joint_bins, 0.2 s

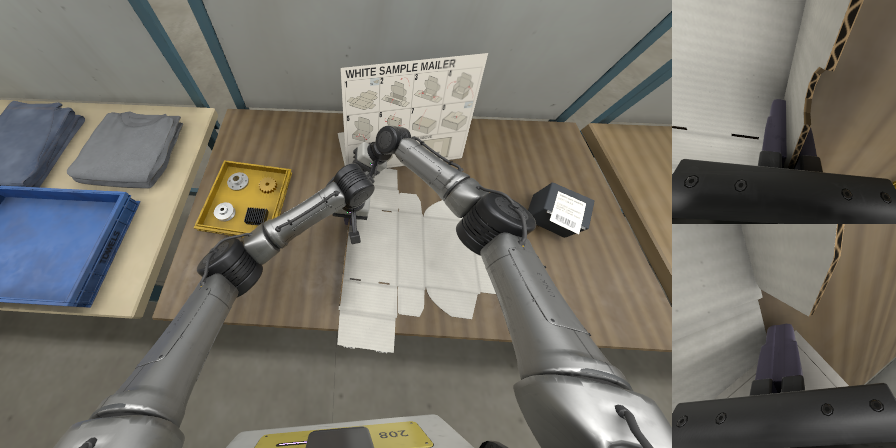R joints 66 19 -74 50 96 -63 29, 682 -101 30, 8 54 -84, 13 83 54, 0. L joints 53 1 -64 79 48 -103 53, 507 -65 37, 0 0 -100, 20 98 0, 3. Torso joints 339. Base. Head -4 66. Camera 219 -4 645, 41 -3 -91, -7 -100 0

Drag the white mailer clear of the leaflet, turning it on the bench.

128 128 128 128 128 128 128 0 129 123 127 122 127 129 128 0 128 128 128 128 128 128
